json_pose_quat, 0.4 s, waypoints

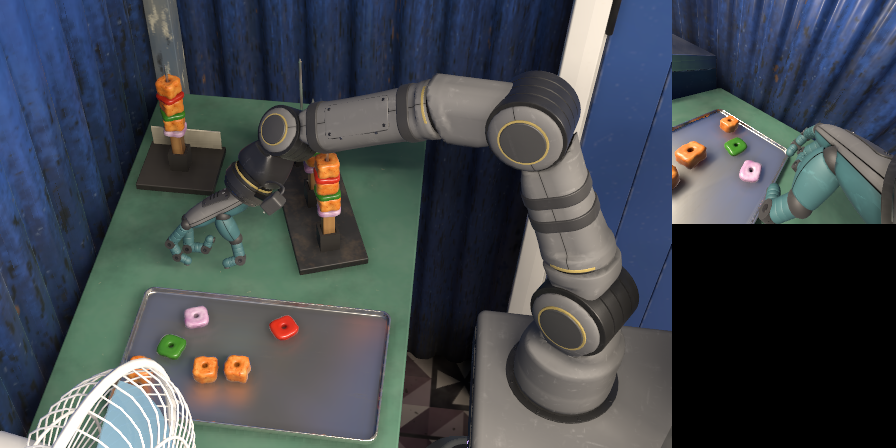R 543 -22 851, -2 41 -91, 100 5 0, 26, tips 13 13 91, 13 66 91, 6 37 62. Base. Camera 260 753 1814, 10 -67 -74, -99 -14 0
{"arm": {"position": [0.543, -0.022, 0.851], "rotation": [0.152, -0.673, -0.710, -0.143], "gripper": 0.026, "thumb": [0.013, 0.013, 0.091], "index": [0.013, 0.066, 0.091], "middle": [0.006, 0.037, 0.062]}, "base": [0.000, 0.000, 0.000]}

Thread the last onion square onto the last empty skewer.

{"arm": {"position": [0.556, 0.017, 0.786], "rotation": [0.152, -0.669, -0.714, -0.142], "thumb": [0.013, 0.014, 0.090], "index": [0.013, 0.064, 0.091]}}
